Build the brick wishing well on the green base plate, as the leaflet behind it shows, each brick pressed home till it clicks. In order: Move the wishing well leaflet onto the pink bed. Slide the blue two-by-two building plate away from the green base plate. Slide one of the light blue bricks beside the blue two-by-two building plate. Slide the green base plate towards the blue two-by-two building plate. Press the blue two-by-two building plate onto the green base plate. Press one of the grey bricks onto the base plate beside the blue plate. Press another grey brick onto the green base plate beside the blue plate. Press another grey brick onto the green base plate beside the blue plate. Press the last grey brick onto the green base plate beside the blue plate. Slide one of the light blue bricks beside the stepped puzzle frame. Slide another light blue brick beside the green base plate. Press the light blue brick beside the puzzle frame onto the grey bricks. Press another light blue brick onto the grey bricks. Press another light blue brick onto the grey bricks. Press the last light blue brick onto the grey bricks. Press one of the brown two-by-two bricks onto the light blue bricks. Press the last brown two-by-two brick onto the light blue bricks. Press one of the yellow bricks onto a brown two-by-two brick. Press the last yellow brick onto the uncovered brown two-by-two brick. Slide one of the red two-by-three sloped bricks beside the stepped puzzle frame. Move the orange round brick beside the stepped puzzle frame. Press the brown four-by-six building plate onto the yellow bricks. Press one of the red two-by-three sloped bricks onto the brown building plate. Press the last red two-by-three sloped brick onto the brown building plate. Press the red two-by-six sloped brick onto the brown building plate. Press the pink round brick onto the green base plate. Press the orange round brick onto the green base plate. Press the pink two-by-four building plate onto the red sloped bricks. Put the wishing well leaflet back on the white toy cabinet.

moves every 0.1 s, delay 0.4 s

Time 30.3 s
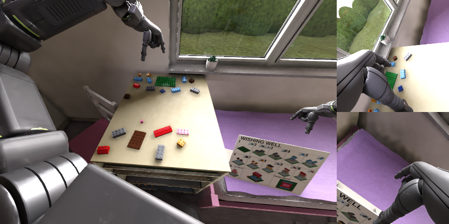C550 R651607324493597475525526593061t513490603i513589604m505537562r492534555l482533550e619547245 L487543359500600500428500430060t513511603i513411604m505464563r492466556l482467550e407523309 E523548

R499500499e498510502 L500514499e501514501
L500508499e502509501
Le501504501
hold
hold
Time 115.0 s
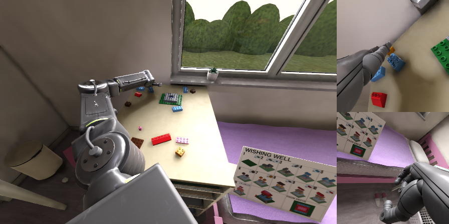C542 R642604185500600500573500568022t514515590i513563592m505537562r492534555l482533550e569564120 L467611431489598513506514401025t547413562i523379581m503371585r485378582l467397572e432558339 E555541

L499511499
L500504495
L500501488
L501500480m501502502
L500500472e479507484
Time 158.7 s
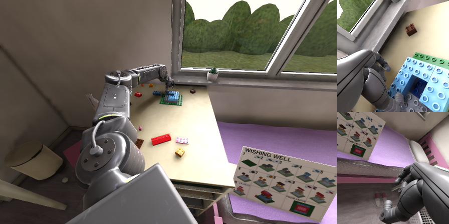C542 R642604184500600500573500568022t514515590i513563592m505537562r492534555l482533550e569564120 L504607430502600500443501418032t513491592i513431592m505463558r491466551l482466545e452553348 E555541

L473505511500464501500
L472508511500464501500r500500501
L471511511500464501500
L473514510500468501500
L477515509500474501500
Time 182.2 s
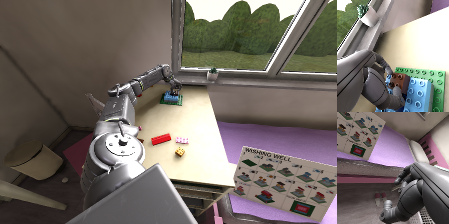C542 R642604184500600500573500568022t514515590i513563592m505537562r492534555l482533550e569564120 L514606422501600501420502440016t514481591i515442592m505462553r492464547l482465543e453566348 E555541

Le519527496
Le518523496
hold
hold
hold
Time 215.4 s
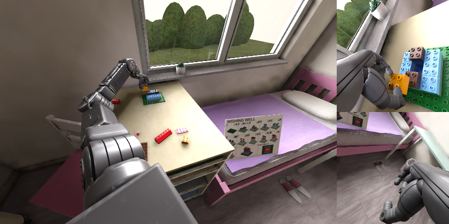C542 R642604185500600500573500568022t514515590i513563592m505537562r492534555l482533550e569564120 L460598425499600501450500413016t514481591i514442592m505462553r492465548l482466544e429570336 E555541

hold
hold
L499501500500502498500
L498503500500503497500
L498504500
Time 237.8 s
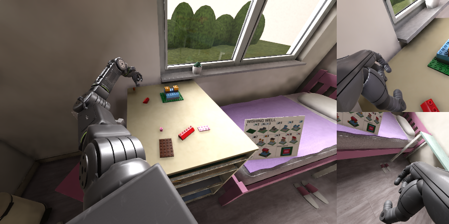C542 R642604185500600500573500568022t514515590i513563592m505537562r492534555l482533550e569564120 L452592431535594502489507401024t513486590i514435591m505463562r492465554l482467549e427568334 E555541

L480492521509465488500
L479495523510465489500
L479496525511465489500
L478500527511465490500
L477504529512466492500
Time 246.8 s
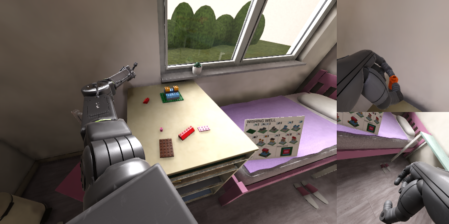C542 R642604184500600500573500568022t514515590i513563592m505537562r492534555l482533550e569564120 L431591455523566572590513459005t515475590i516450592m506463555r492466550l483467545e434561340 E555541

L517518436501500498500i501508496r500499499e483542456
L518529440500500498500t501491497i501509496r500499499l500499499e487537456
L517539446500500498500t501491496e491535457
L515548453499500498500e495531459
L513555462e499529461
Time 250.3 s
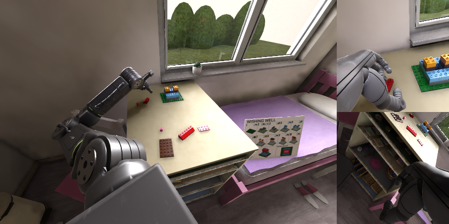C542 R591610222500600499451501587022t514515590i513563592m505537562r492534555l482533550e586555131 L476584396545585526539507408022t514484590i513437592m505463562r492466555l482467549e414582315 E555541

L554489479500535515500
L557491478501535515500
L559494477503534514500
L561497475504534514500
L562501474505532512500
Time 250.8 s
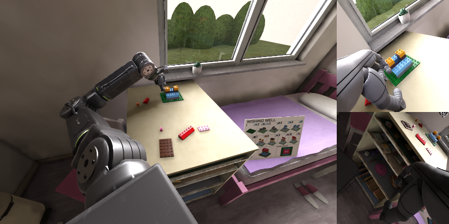C542 R587614225500600500442500582022t514515590i513563592m505537562r492534555l482533550e591553136 L495578388533594502491505401022t514484590i513437592m505463563r492466555l482467550e420569327 E555541

L562504474506529511500
L556507476505524508500e537464517
L545509481504518505500
L529508488503511503500
R499500499 L514505494
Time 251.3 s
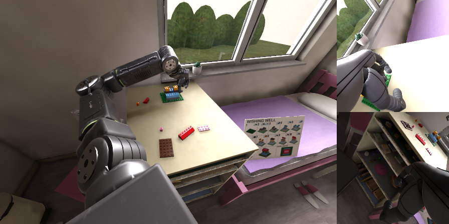C542 R587614224500600500442500582022t514515590i513563592m505537562r492534555l482533550e590553136 L523576376508600495439501421022t514484590i513437592m505463563r492466555l482467550e433555340 E555541

hold
hold
hold
hold
L500499499
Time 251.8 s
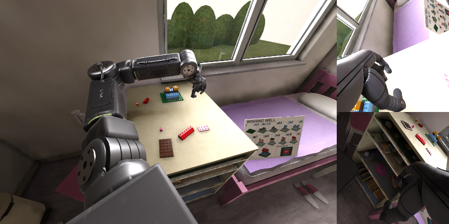C542 R587614224500600500442500582022t514515590i513563592m505537562r492534555l482533550e590553136 L538580370499600499424499435022t514484590i513437592m505463563r492466555l482467550e445544345 E555541

R500500500
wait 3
B500500501
B500499505
B501498511
B501497518
B501496524
B501496530
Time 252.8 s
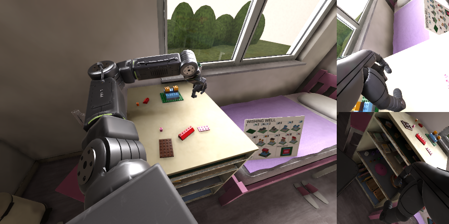C542 R587614224500600500442500582022t514515590i513563592m505537562r492534555l482533550e590553136 L538580370500600499424499435022t514484590i513437592m505463563r492466555l482467550e445544345 E555541

R500499499 B502495535
B502494541
B502493546
B502492551
B503491556
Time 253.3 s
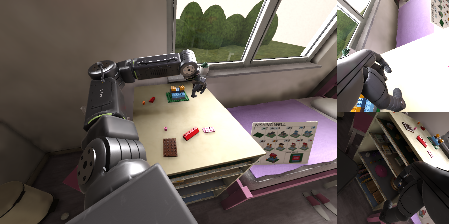C542 R587614225500600500442499582022t514515590i513563592m505537562r492534555l482533550e590553136 L538580370500600499424499435022t514484590i513437592m505463563r492466555l482467550e445544345 E555541

B503490561
B504490565
B504490569
B504489572
B504489575
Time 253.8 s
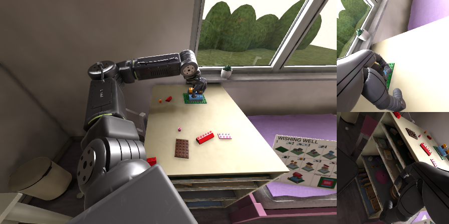C542 R588614224500600500442500582022t514515590i513563592m505537562r492534555l482533550e591553136 L538580370500600499424499435022t514484590i513437592m505463563r492466555l482467550e446544345 E555541

B504488578
B504488581
B504487584
B505487585
B505487586
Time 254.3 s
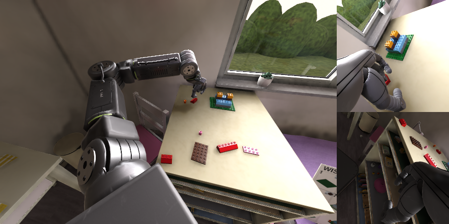C542 R588614224500600500442500582022t514515590i513563592m505537562r492534555l482533550e590553136 L538580370500600499424499435022t514484590i513437592m505463563r492466555l482467550e445544345 E555541

B505487587
B505487588
B505487587
B504487587
B504487586
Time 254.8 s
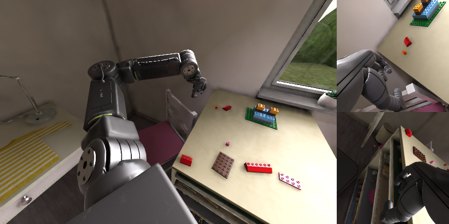C542 R588614225500600500442500582022t514515590i513563592m505537562r492534555l482533550e591553136 L538580370500600499424500435022t514484590i513437592m505463563r492466555l482467550e446544345 E555541

B505487585
B505487583
B504488581
B504488578
B504489575
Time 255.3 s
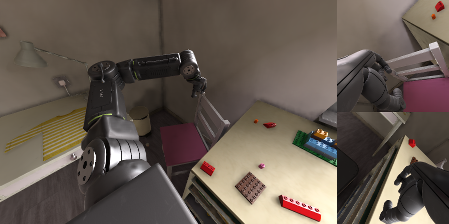C542 R587614224500600500442500582022t514515590i513563592m505537562r492534555l482533550e590553136 L538580370500600499424499435022t514484590i513437592m505463563r492466555l482467550e445544345 E555541

B504489572
B504490568
B503490564
B503491560
B503491556
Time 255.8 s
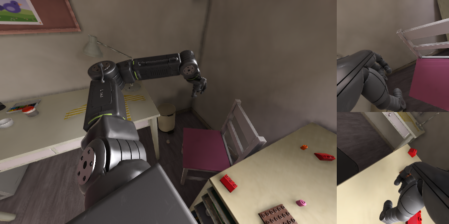C542 R588614224500600500442500582022t514515590i513563592m505537562r492534555l482533550e591553136 L538580370500600499424500435022t514484590i513437592m505463563r492466555l482467550e446544345 E555541

B502492551
B502493545
B502494539
B502495534
B501496529
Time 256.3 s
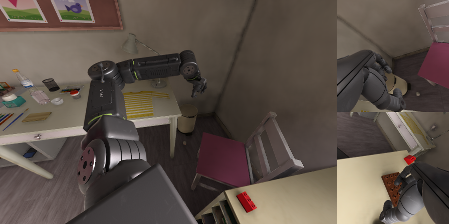C542 R588614224500600500442500582022t514515590i513563592m505537562r492534555l482533550e591553136 L538580370500600499424500435022t514484590i513437592m505463563r492466555l482467550e446544345 E555541

B501497523
B501497517
B501498511
hold
hold
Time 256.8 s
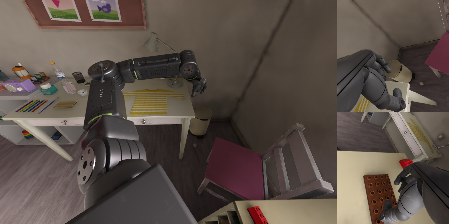C542 R587614224500600500442500582022t514515590i513563592m505537562r492534555l482533550e591553137 L538580370500600499424499435022t514484590i513437592m505463563r492466555l482467550e444544344 E555541

hold
hold
E496500
E480501
E454503
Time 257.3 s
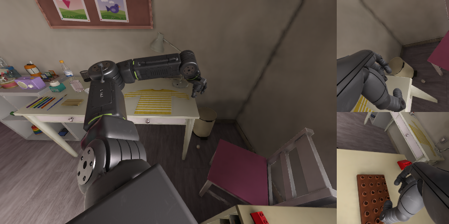C542 R587614224500600500442500582022t514515590i513563592m505537562r492534555l482533550e590553136 L538580370500600499424499435022t514484590i513437592m505463563r492466555l482467550e445544345 E555541

E423505
E394507
E368508
E349510
E336510
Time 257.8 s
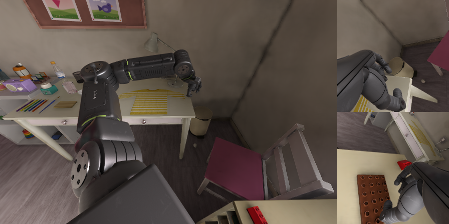C542 R588614228500600500439500579022t514515590i513563592m505537562r492534555l482533550e594553140 L532580371500600499427499432022t514484590i513437592m505463563r492466555l482467550e441544343 E553541

E331511
E334511
E344510
E362509
E385507
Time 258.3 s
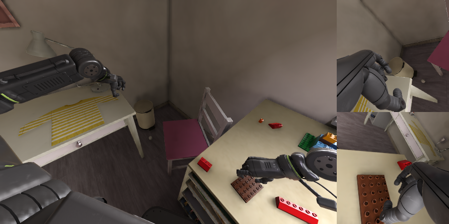C545 R566613286499600500402500520022t514515590i513563592m505537562r492534555l482533550e629552224 L430579358501600499489499401022t514484590i513437592m505463563r492466555l482467550e380543277 E512544

E415505
E447503
hold
hold
hold
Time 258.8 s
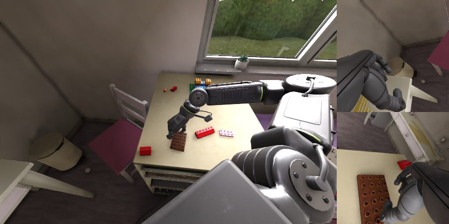C548 R504612317500600500418500443022t514515590i513563592m505537562r492534555l482533550e592551320 L358577269501600500564499423022t514484590i513437592m505463563r492466555l482467550e382542176 E465547

hold
hold
hold
R505500498
R509501497500501500500
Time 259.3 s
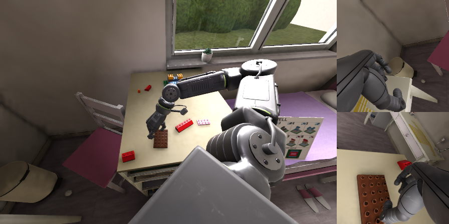C549 R488612317500600500430500429022t514515590i513563592m505537562r492534555l482533550e574551335 L353577243501600500577499436022t514484590i513437592m505463563r492466555l482467550e394542156 E455548

R511506496500502500500
R509511497501502500500
R505510498
hold
hold
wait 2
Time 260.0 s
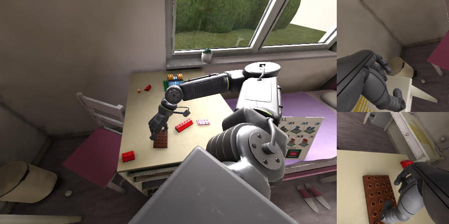C549 R491614316500600500429500430022t514515590i513563592m505537562r492534555l482533550e577553333 L353577243501600500577499436022t514484590i513437592m505463563r492466555l482467550e394542156 E455548

R501505499
R501510499499500500500
R501511500
R501508500
R501505500
R501503499
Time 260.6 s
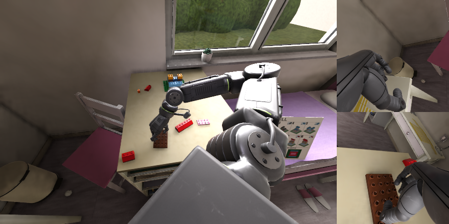C549 R491615316500600500428500430022t514515590i513563592m505537562r492534555l482533550e577553333 L353577243501600500577499436022t514484590i513437592m505463563r492466555l482467550e394542156 E455548

hold
hold
Rt500503500i500497500
Rt500505500i500495500
hold
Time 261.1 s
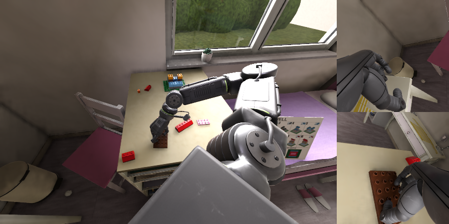C549 R491619316500600499428500430022t514516590i513563591m505537562r492534555l482533550e576553334 L353577243501600500577500436022t514484590i513437592m505463563r492466555l482467550e394542156 E455548

R500501500i500495500
Rt500498501i500499500
Rt500501500i501497499r500500499
R501501500t500503499i501496498m500500498r500500498l501500498
Rt500505499i501496499m500500497r500500497
hold
Rm500500498r500500498l500501498
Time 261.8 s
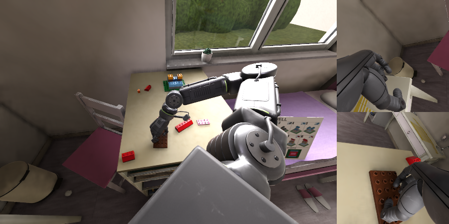C549 R491619316500600500428500430017t514518590i514559592m505537562r492534555l482533550e576553334 L353577243501600500577499436022t514484590i513437592m505463563r492466555l482467550e394542156 E455548

Ri500495499m500500498r500501498
hold
R501500500500501500500
R502491504500502500500
R503480511500503500500
R505468524500508500500
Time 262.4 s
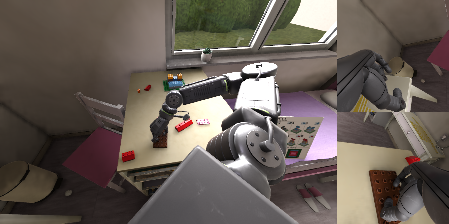C549 R491619316500600500428500430016t514519590i514559591m505537558r492534552l482534547e576553334 L353577243501600500577499436022t514484590i513437592m505463563r492466555l482467550e394542156 E455548

R508461536500513500500t500505498i501494497m500500499r500500499l500500499
R510460548500518500500t500506498i501492497m500500498
R512463556500521500500
R513469561500524500500t501508497i502491497m500501498r500501498l500501499
R513474563500526500500
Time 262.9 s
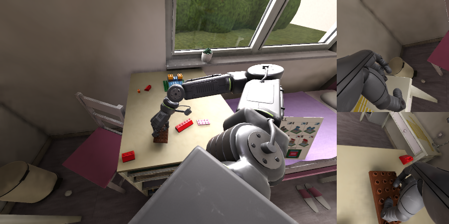C549 R492614319500600500426500433016t514519591i514559592m505537557r492535551l482534546e579553332 L353577243501600500577499436022t514484590i513437592m505463563r492466555l482467550e394542156 E455548

R514478565501528500500t501509497i502490496m500501498r500501498l500501498
R514482566501529499500
R514485567501530499500
R514488568501531500500
R514491568501531500500m500500499r499501499
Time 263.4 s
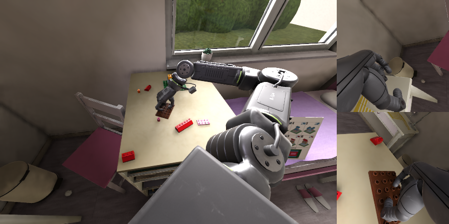C549 R497598346500600499407499463017t514519591i515558592m505538555r492535549l482535545e585554327 L353577243501600500577499436022t514484590i513437592m505463563r492466555l482467550e394542156 E455548

R514493568501531500500
R514496568501530499500
R514497569501530499500
R513499569502528500500
R514502569502526500500e471488517
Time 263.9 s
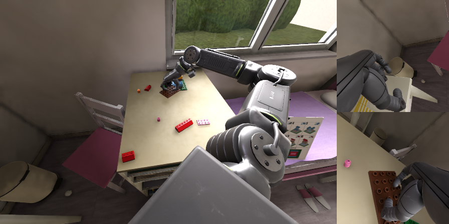C549 R503592375499600499400499507017t514519591i515558592m505538553r491536548l482535543e584553328 L353577243501600500577500436022t514484590i513437592m505463563r492466555l482467550e394542156 E455548

R513505568502523500500
R513507565502521499500
R511509555502516499500
R508510541502511499500
R505507524
